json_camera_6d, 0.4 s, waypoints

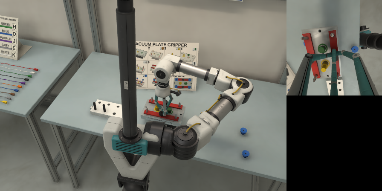R 105 94 1554, 3 73 68, -81 42 -41, 14, tips 0 -9 197, 9 -2 197, 20 -12 187. Base. Camera 1246, -2 -73 -68
{"arm": {"position": [0.105, 0.094, 1.554], "rotation": [0.580, 0.540, -0.610, -0.814, 0.416, -0.406], "gripper": 0.014, "thumb": [0.000, -0.009, 0.197], "index": [0.009, -0.002, 0.197], "middle": [0.020, -0.012, 0.187]}, "base": [0.000, 0.000, 0.000]}

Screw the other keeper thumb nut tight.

{"arm": {"position": [0.098, 0.093, 1.555], "rotation": [0.682, 0.488, -0.544, -0.731, 0.477, -0.488], "gripper": 0.017, "thumb": [0.000, -0.011, 0.198], "index": [0.012, 0.004, 0.198], "middle": [0.020, -0.012, 0.187]}, "base": [0.000, 0.000, 0.000]}
